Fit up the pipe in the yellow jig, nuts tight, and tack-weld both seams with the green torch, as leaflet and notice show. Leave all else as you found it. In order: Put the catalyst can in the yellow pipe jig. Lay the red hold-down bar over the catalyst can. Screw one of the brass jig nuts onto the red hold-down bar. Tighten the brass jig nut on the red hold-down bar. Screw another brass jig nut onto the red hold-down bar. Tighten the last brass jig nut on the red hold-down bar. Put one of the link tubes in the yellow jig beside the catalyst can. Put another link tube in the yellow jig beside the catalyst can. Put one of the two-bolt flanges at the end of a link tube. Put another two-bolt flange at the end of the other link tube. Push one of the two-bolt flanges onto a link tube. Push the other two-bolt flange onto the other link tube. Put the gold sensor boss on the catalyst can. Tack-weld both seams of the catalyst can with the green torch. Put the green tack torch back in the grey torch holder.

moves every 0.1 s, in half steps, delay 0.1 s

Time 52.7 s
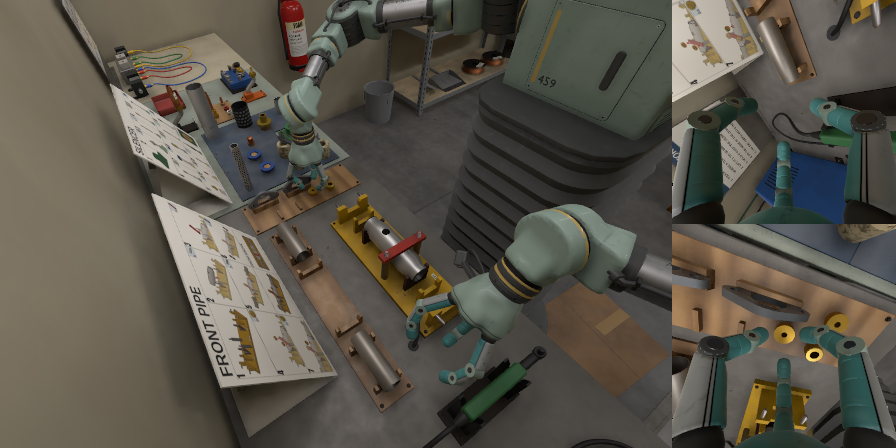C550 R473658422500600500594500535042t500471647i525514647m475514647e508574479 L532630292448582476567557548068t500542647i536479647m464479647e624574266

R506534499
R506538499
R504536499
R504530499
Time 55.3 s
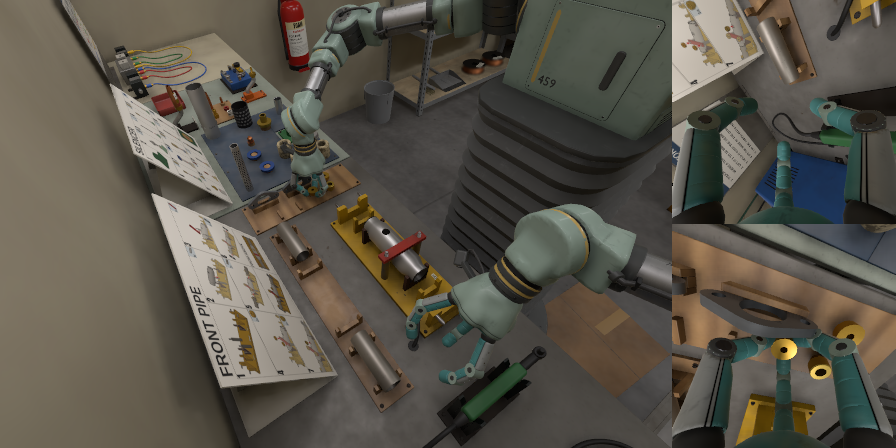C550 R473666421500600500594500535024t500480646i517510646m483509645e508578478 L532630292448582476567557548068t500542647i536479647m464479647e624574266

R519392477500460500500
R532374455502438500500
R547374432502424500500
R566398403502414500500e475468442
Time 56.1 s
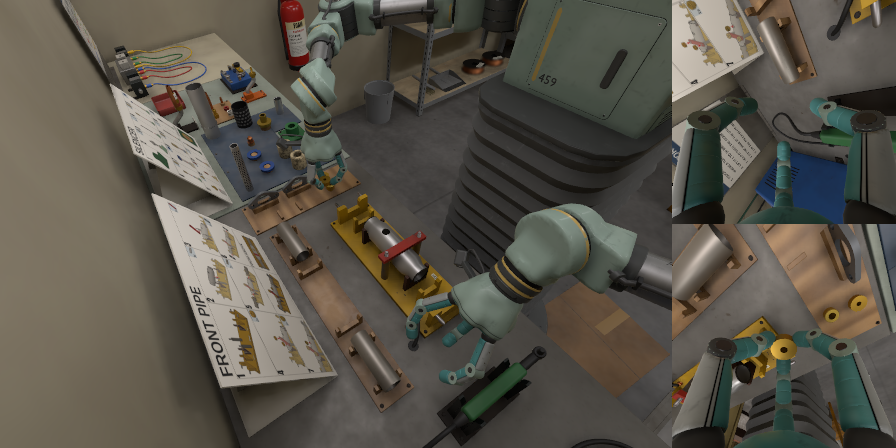C550 R487639400500600500550500587024t500480646i517510646m483509645e504567470 L532630292448582476567557548068t500542647i536479647m464479647e624574266

R604472348500408500500
R604472348500408500500i482487489
R602476350500410500500
R594484359500414500500
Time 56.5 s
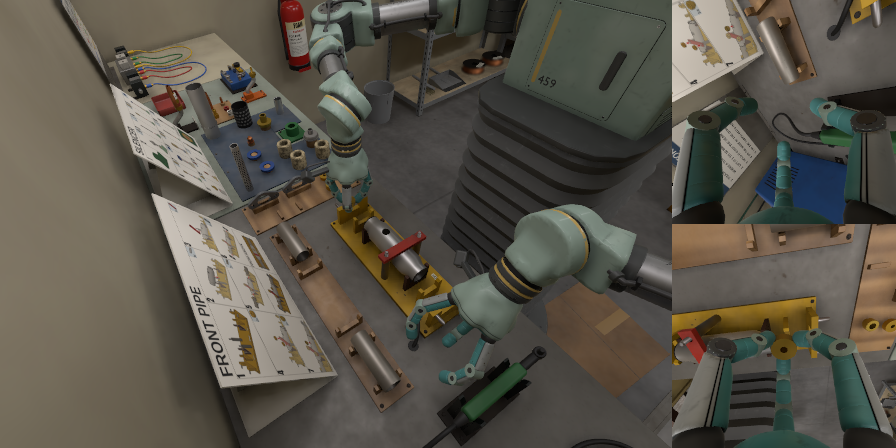C550 R502635376500600500502500600024t500480646i517510646m483509645e500566448 L532630292448582476567557548068t500542647i536479647m464479647e624573266

R585492369500422500500
R572506387498430500500
R560516402498440500500
R546520422498454500500m518490490
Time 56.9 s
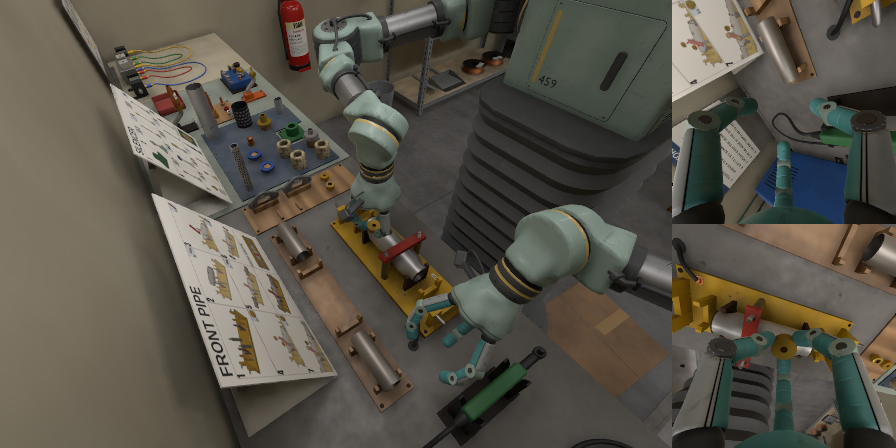C550 R513634358500600500465499594024t500480646i518509646m483509645e502568426 L532630291448582476567557548068t500542647i536479647m464479647e624573266

R535518442500466500500
R524512465500480500500
hold
R507500494498496500500
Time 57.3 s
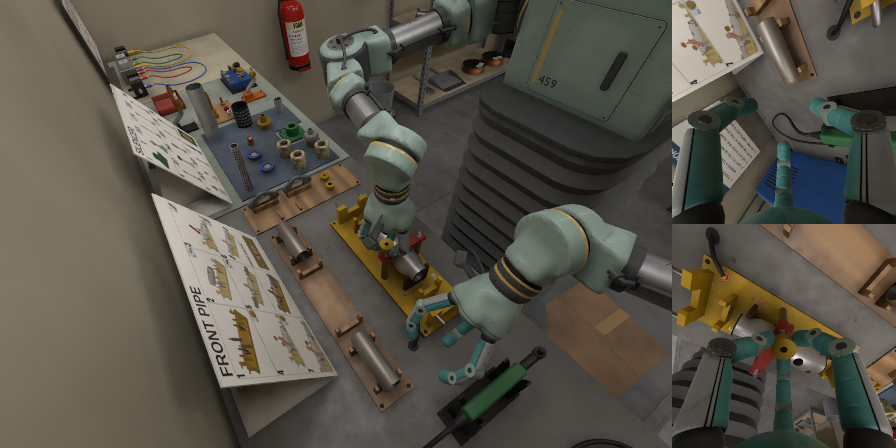C550 R519637348500600500445500584024t500480646i518509646m483509645e505572416 L532630292448582476567557548068t500542647i536479647m464479647e624573266

hold
R504498499
hold
hold
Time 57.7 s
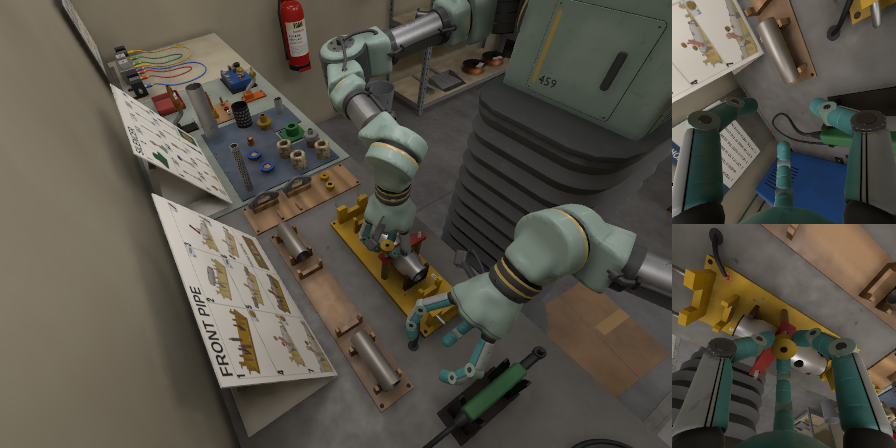C550 R519638347500600499444500583024t500480646i518509646m483509645e505572415 L532630292448582476567557548068t500542647i536479647m464479647e624573266

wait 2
R504504499
R504508501
R504512501
R504514501
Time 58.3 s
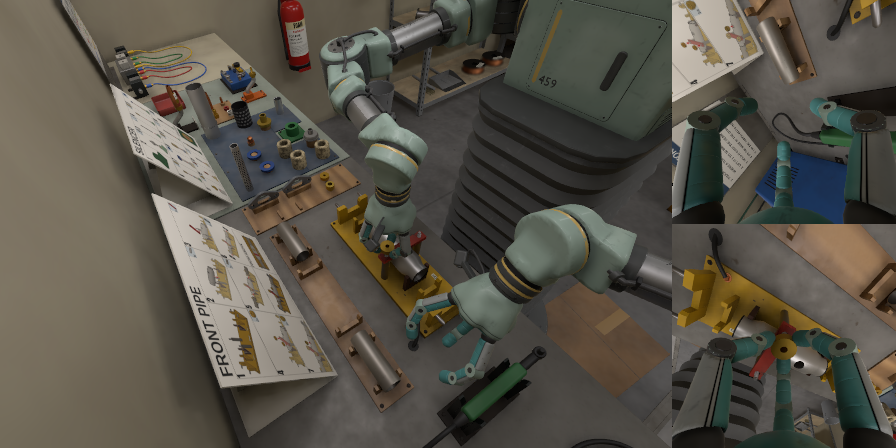C550 R519638347500600499444500583024t500480646i518509646m483509645e505573415 L532630292448582476567557548068t500542647i536479647m464479647e624573266

R504516499
R504516499
R504516499
R504514499
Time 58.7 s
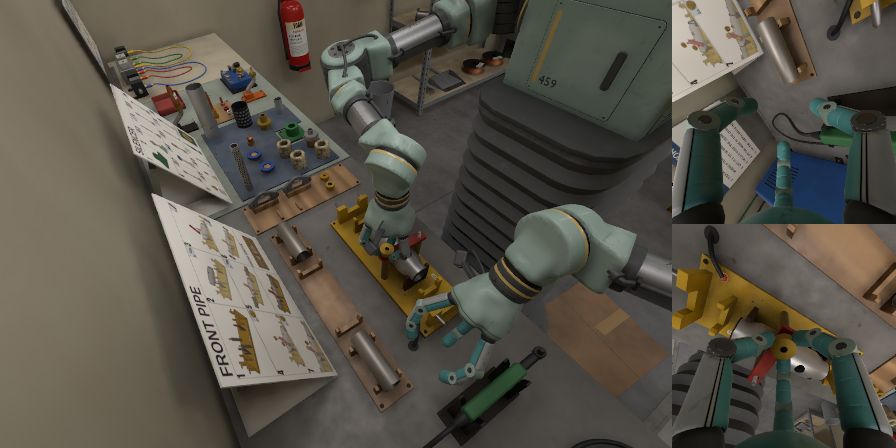C550 R519641347500600499444500583024t500480646i517509646m483509645e506575415 L532630292448582476567557548068t500542647i536479647m464479647e624573266

R504510499
hold
hold
hold
R504500499500544500500
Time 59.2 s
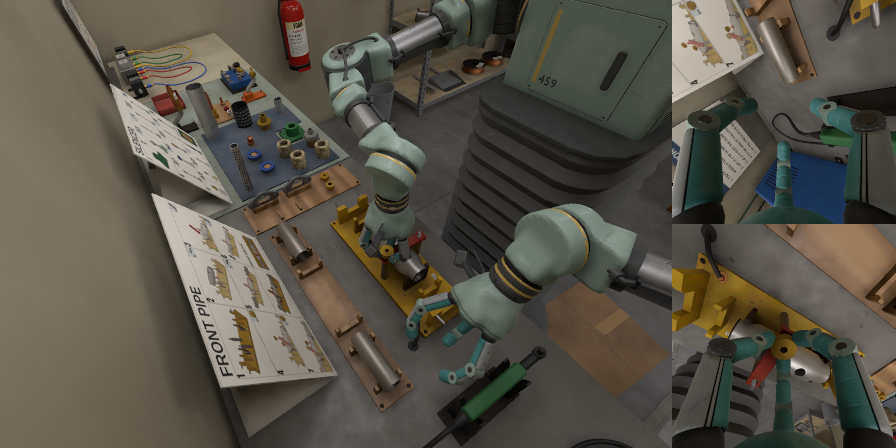C550 R519643347500600499444500583024t500480646i517509646m483509645e506576415 L532630292448582476567557548068t500542647i536479647m464479647e624573266

R504500499500590500500
R504500499500630500500
R504500499500646500500
R504500499500652500500
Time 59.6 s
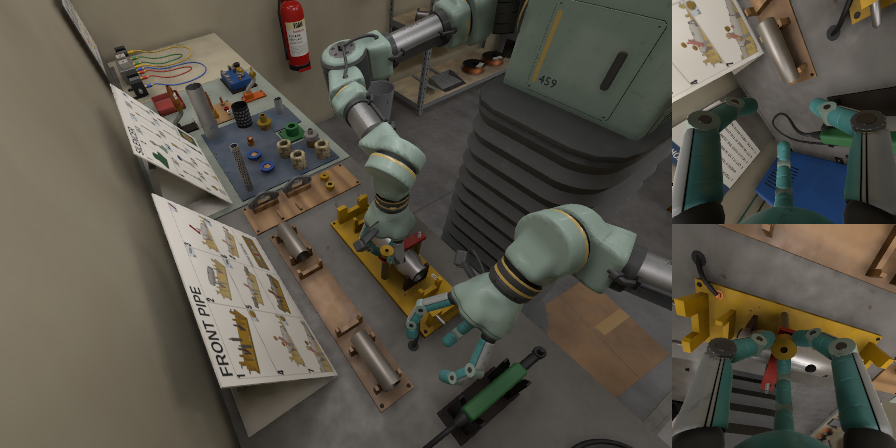C550 R519643347500600499476501597024t500480646i518509646m483510645e506574415 L532630292448582476567557548068t500542647i536479647m464479647e624573266

R504500499500654498500
R504500499500656498500i481489489
R504500499500656498500
R504500499500656498500
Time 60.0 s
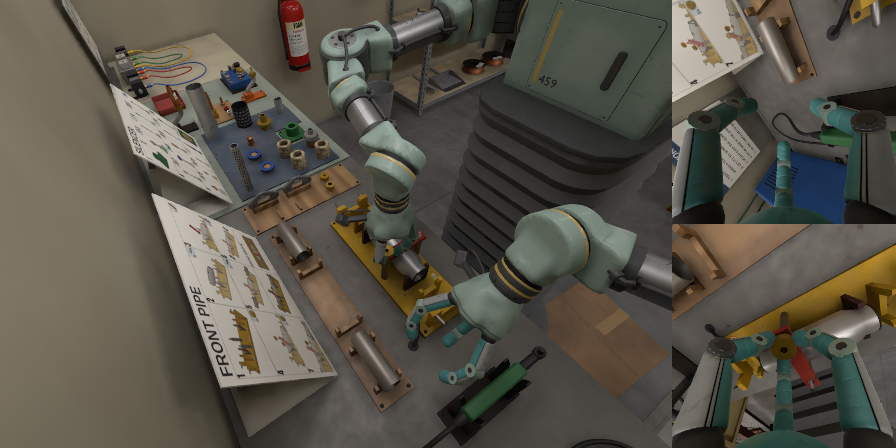C550 R519643347500600499553501585024t500480646i518509646m483510645e505569414 L532630292448582476567557548068t500542647i536479647m464479647e624573266

R504500499500656498500
R504500499500654498500
R504498499501654498500
R504498499501654498500
